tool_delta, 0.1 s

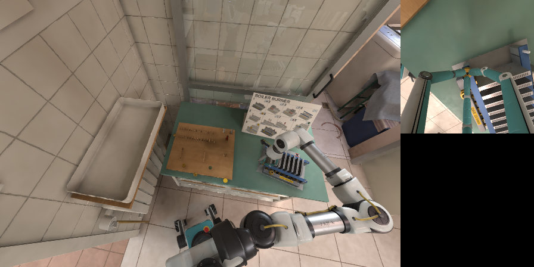R 397 915 322, 0 100 0, 97 0 24, 8, tips 0 -10 199, 9 5 200, -9 5 200. Base. Camera 992, 0 86 50, 100 1 0

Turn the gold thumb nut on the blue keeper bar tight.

R500500507500500499501t500501500i501500500m500500500 B500500500
